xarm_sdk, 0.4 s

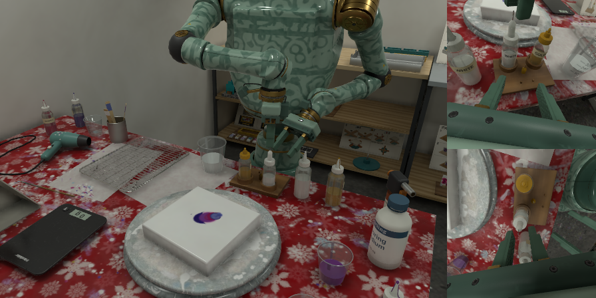R 383 105 167, 6 2 -100, -95 -29 -6, 25. L 284 113 91, 76 -32 -56, -39 -92 0, 54. Base. Camera 1235 415 623, -78 -42 -47, -47 88 -2
right.set_servo_cartesian([382.7, 105.4, 167.2, -176.6, 0.1, -72.9])
right.set_gripper_position(192)
left.set_servo_cartesian([283.7, 113.1, 91.0, -179.5, -55.9, -23.4])
left.set_gripper_position(416)
base.move(0.0, 0.0, 0.0)

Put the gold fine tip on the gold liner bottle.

right.set_servo_cartesian([365.7, 84.1, 155.6, -173.7, -9.8, -21.6])
right.set_gripper_position(139)
left.set_servo_cartesian([249.8, 111.1, 82.7, -180.0, -54.5, -30.7])
